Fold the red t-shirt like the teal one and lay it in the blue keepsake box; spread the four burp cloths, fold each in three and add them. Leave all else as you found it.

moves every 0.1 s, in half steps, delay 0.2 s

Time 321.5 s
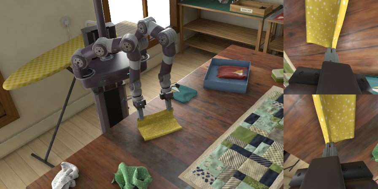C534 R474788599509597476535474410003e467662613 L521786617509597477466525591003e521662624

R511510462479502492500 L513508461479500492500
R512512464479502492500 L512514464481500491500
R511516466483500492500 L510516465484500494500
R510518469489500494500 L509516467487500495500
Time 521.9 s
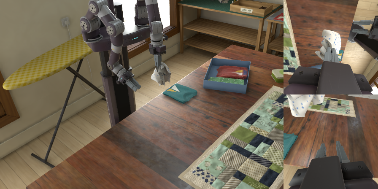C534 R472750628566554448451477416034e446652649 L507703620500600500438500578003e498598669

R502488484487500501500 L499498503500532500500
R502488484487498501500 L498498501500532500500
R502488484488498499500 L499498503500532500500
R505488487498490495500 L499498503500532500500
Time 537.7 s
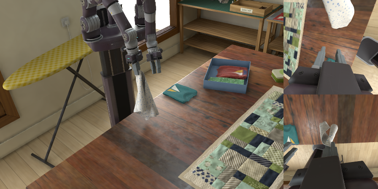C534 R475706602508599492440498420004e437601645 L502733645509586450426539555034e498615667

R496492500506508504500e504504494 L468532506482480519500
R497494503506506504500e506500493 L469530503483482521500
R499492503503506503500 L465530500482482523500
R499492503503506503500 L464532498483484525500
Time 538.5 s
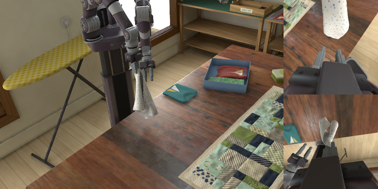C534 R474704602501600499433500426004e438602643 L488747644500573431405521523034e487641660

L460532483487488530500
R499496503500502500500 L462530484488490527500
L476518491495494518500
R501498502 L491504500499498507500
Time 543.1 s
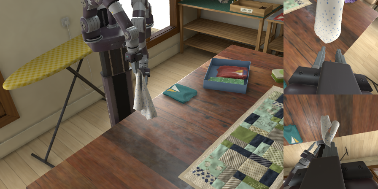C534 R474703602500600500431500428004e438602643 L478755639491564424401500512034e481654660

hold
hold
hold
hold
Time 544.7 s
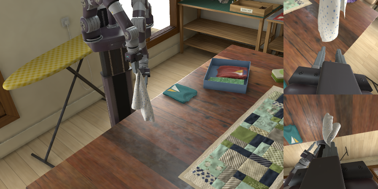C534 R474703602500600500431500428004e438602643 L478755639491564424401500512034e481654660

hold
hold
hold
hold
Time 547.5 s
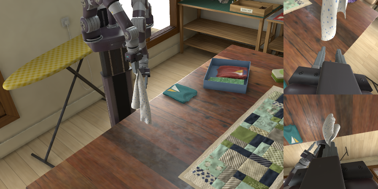C534 R474703602500600500431500428004e438602643 L478755639491564424401500512034e481654660

hold
hold
hold
hold
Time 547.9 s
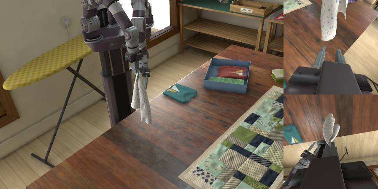C534 R474703602501600500431500428004e438602643 L478755639491564424401500512034e481654660

hold
hold
hold
hold
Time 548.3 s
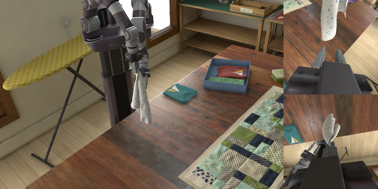C534 R474703602500600500431500428004e438602643 L478755639491564424401500512034e481654660

hold
hold
hold
hold
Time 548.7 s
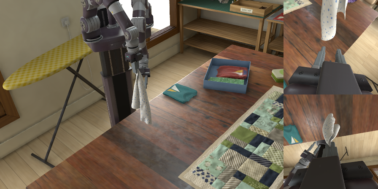C534 R474703602500600500431500428004e438602643 L478755639491564424401500512034e481654660

hold
hold
hold
hold
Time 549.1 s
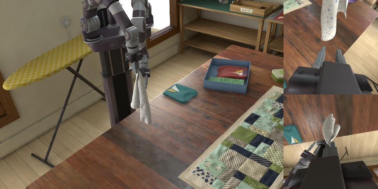C534 R474703602500600500431500428004e438602643 L478755639491564424401500512034e481654660

hold
hold
hold
hold
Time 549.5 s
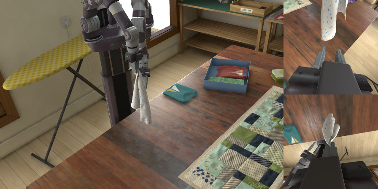C534 R474703602500600500431500428004e438602643 L478755639491564424401500512034e481654660

hold
hold
hold
hold
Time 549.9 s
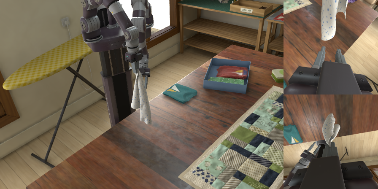C534 R474703602500600500431500428004e438602643 L478755639491564424401500512034e481654660

hold
hold
hold
hold
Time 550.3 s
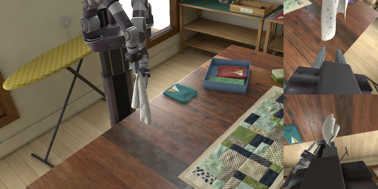C534 R474703602500600500431500428004e438602643 L478755639491564424401500512034e481654660

hold
hold
hold
hold
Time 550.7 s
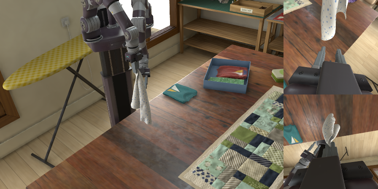C534 R474703602500600500431500428004e438602643 L478755639491564424401500512034e481654660

hold
hold
hold
hold
hold
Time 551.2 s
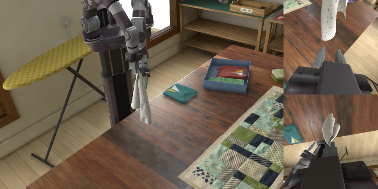C534 R474703602500600500431500428004e438602643 L478755639491564424401500512034e481654660

hold
hold
hold
hold
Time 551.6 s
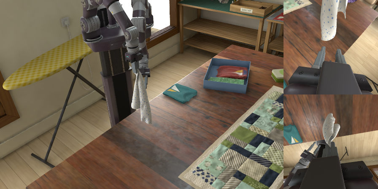C534 R474703602500600500431500428004e438602643 L478755639491564424401500512034e481654660

hold
hold
hold
hold
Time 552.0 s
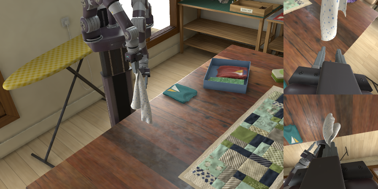C534 R474703602500600500431500428004e438602643 L478755639491564424401500512034e481654660

hold
hold
hold
hold
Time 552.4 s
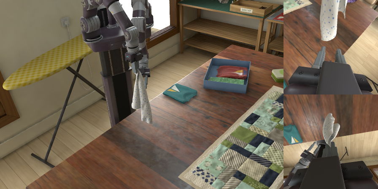C534 R474703602501600500431500428004e438602643 L478755639491564424401500512034e481654660

hold
hold
hold
hold
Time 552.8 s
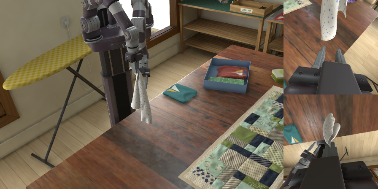C534 R474703602500600500431500428004e438602643 L478755639491564424401500512034e481654660

hold
hold
hold
hold
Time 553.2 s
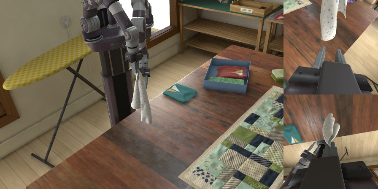C534 R474703602500600500431500428004e438602643 L478755639491564424401500512034e481654660

hold
hold
hold
hold
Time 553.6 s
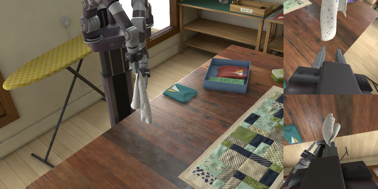C534 R474703602500600500431500428004e438602643 L478755639491564424401500512034e481654660

hold
hold
hold
hold
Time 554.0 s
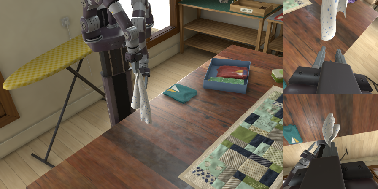C534 R474703602500600500431500428004e438602643 L478755639491564424401500512034e481654660

hold
hold
hold
hold
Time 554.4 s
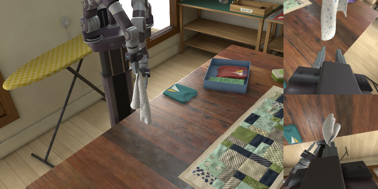C534 R474703602500600500431500428004e438602643 L478755639491564424401500512034e481654660

hold
hold
hold
hold
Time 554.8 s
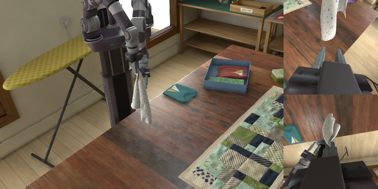C534 R474703602500600500431500428004e438602643 L478755639491564424401500512034e481654660

hold
hold
hold
hold
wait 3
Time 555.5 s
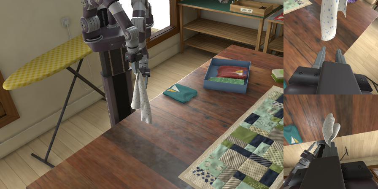C534 R474703602500600500431500428004e438602643 L478755639491564424401500512034e481654660

hold
hold
hold
hold
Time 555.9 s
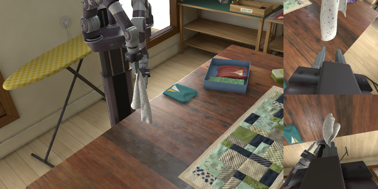C534 R474703602500600500431500428004e438602643 L478755639491564424401500512034e481654660

hold
hold
hold
hold
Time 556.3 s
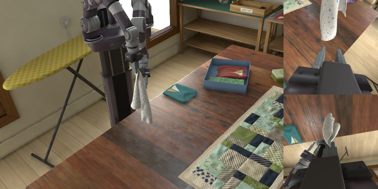C534 R474703602500600500431500428004e438602643 L478755639491564424401500512034e481654660

hold
hold
hold
hold
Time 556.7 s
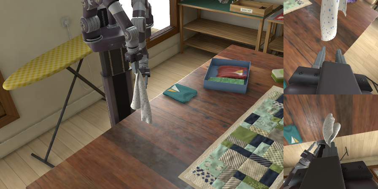C534 R474703602500600500431500428004e438602643 L478755639491564424401500512034e481654660

hold
hold
hold
hold
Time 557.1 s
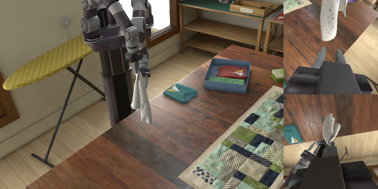C534 R474703602500600500431500428004e438602643 L478755639491564424401500512034e481654660

hold
hold
hold
hold
hold
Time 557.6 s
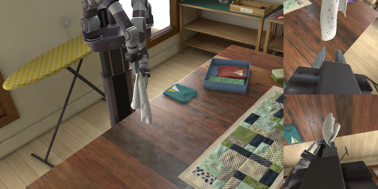C534 R474703602500600500431500428004e438602643 L478755639491564424401500512034e481654660

hold
hold
hold
hold
